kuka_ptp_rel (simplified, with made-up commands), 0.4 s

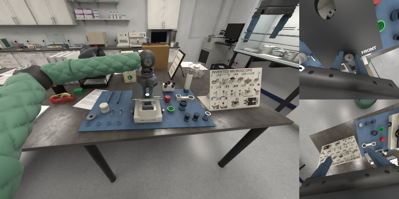R joints -14 128 27 93 127 -95 19, 678 -528 1377, 0 0 -100, 0 100 0, 110. L joints 94 31 -85 113 96 -95 -134, 666 -5 1070, 0 0 -100, -59 -81 0, 35. Torso joints 643. Base. Head -1 36. Camera 149 -6 1417, 80 -2 -60, -3 -100 0

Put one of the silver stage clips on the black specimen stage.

L: PTP_REL {A1 1.06, A2 0.16, A3 0.83, A4 -0.31, A5 1.43, A6 -1.03, A7 3.21}
